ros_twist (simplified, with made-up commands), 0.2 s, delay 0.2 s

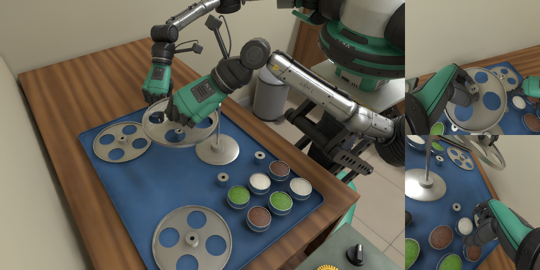R 623 -172 892, -1 -1 -100, 64 77 -1, 42, tips 15 8 125, 15 86 125, 7 43 75, -10 40 66, -22 39 60. L 646 12 1020, 8 -49 -87, -98 -17 1, 10, tips 15 -29 124, 15 -65 125, 6 -44 64, -10 -42 57, -22 -41 52. Camera 814 461 1410, -32 -64 -69, -89 45 -1

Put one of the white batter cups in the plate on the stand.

right_twist: {linear: {x: 0.000, y: 0.000, z: 0.000}, angular: {x: 0.00, y: 0.00, z: 0.00}}
right_gripper: {position: 0.042}
right_thumb: {thumb_x: 0.000, thumb_y: 0.000, thumb_z: 0.000}
right_index: {index_x: 0.000, index_y: 0.000, index_z: 0.000}
right_middle: {middle_x: 0.000, middle_y: 0.000, middle_z: 0.000}
right_ring: {ring_x: 0.000, ring_y: 0.000, ring_z: 0.000}
right_little: {little_x: 0.000, little_y: 0.000, little_z: 0.000}
left_twist: {linear: {x: -0.213, y: -0.028, z: -0.009}, angular: {x: 0.00, y: 0.00, z: 0.00}}
left_gripper: {position: 0.000}
left_thumb: {thumb_x: 0.000, thumb_y: 0.000, thumb_z: 0.000}
left_index: {index_x: 0.000, index_y: 0.000, index_z: 0.000}
left_middle: {middle_x: 0.000, middle_y: 0.000, middle_z: 0.000}
left_ring: {ring_x: 0.000, ring_y: 0.000, ring_z: 0.000}
left_little: {little_x: 0.000, little_y: 0.000, little_z: 0.000}
